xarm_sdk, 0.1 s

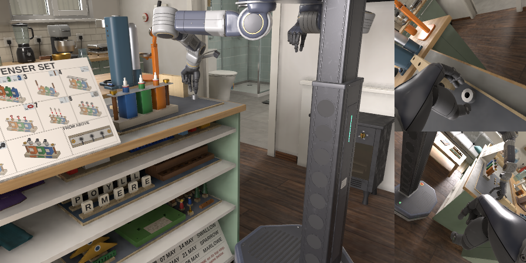R 270 -439 1094, 0 0 -100, -4 100 0, 18, tips 15 24 124, 15 70 126, 7 43 74, -10 40 66, -21 39 59. L 546 38 933, 0 0 -100, -86 50 0, 44, tips 15 -17 125, 24 -76 125, 6 -76 125, -10 -40 66, -22 -39 60. Base. Camera -574 1143 1247, 67 -67 -32, -71 -70 -3
right.set_servo_cartesian([269.9, -438.9, 1093.6, 179.9, -0.1, -177.7])
right.set_gripper_position(160)
right.move_thumb(15.0, 23.9, 124.0)
right.move_index(14.9, 70.5, 125.6)
right.move_middle(6.5, 43.4, 74.5)
right.move_ring(-9.7, 39.9, 66.0)
right.move_little(-21.1, 39.4, 59.4)
left.set_servo_cartesian([545.9, 37.7, 933.4, 179.9, 0.1, -120.2])
left.set_gripper_position(391)
left.move_thumb(14.7, -17.1, 124.7)
left.move_index(23.6, -76.4, 125.3)
left.move_middle(6.3, -76.0, 125.3)
left.move_ring(-9.8, -40.2, 66.4)
left.move_little(-21.6, -39.3, 59.9)
base.move(0.0, 0.0, 0.0)

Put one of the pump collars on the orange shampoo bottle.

right.set_servo_cartesian([269.9, -439.1, 1093.6, 179.9, -0.1, -177.7])
right.set_gripper_position(159)
right.move_index(14.9, 70.9, 126.0)
right.move_middle(6.5, 43.4, 74.6)
right.move_ring(-9.8, 39.9, 65.9)
right.move_little(-20.9, 39.4, 59.4)
left.set_servo_cartesian([545.9, 37.2, 922.6, 179.9, 0.1, -120.2])
left.set_gripper_position(364)
left.move_thumb(14.7, -19.1, 124.8)
left.move_index(23.6, -74.4, 125.3)
left.move_middle(6.3, -75.9, 125.7)
left.move_ring(-9.8, -40.2, 66.5)
left.move_little(-21.0, -39.4, 59.2)
base.move(-0.1, 0.0, 0.0)
